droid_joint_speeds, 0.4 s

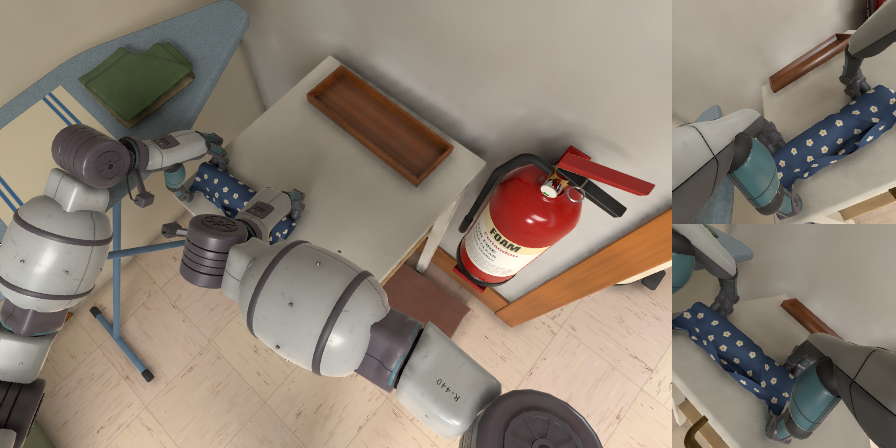R joints 106 3 -95 86 -140 84 -87, 736 246 20, 0 -1 -100, 100 -7 0, 82, tips 21 8 153, 30 110 155, 6 110 154. L joints 53 38 -3 93 46 -79 -9, 783 445 20, 0 0 -100, -97 25 0, 79, tips 22 -9 153, 30 -107 154, 6 -109 154. Torso joints 412. Base. Camera 537 -27 782, 32 21 -93, 41 -91 -6

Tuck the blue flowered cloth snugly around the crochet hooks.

[0.00, 0.00, 0.00, -0.03, 0.01, -0.02, -0.02, 0.48, -0.001, 0.014, 0.000, 0.000, -0.016, 0.000, 0.000, -0.013, 0.000, 0.02, -0.01, -0.02, -0.02, -0.01, 0.00, 0.00, 0.46, 0.001, -0.027, 0.000, 0.000, 0.015, 0.000, 0.000, 0.009, 0.000, 0.000, 0.000, 0.000, 0.000]
